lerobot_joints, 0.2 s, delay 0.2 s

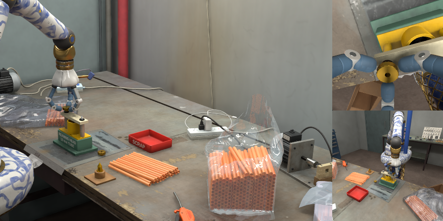R joints -44 34 -19 95 13 54 157, 482 252 122, 0 0 -100, -72 -69 0, 31, tips 0 -23 133, 20 12 133, -20 12 133. Torso joints 479. Base. Camera -387 -1312 718, 61 72 -32, 77 -64 2
{"j1.pos": -44.3, "j2.pos": 34.2, "j3.pos": -18.6, "j4.pos": 94.6, "j5.pos": 12.9, "j6.pos": 53.6, "j7.pos": 157.0, "grip.pos": 22, "thumb_x.pos": 0.0, "thumb_y.pos": -23.4, "thumb_z.pos": 132.5, "index_x.pos": 19.9, "index_y.pos": 11.5, "index_z.pos": 132.9, "middle_x.pos": -20.2, "middle_y.pos": 11.9, "middle_z.pos": 132.6, "t1.pos": 478.9, "forward.pos": 0.0, "left.pos": 0.0, "turn_left.pos": 0.0}

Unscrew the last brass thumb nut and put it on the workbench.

{"j1.pos": -43.2, "j2.pos": 34.1, "j3.pos": -17.0, "j4.pos": 94.5, "j5.pos": 11.8, "j6.pos": 53.4, "j7.pos": 153.3, "grip.pos": 12, "thumb_x.pos": 0.0, "thumb_y.pos": -16.7, "thumb_z.pos": 132.6, "index_x.pos": 14.8, "index_y.pos": 8.4, "index_z.pos": 132.6, "middle_x.pos": -14.9, "middle_y.pos": 8.6, "middle_z.pos": 132.7, "t1.pos": 479.2, "forward.pos": 0.0, "left.pos": 0.0, "turn_left.pos": 0.0}
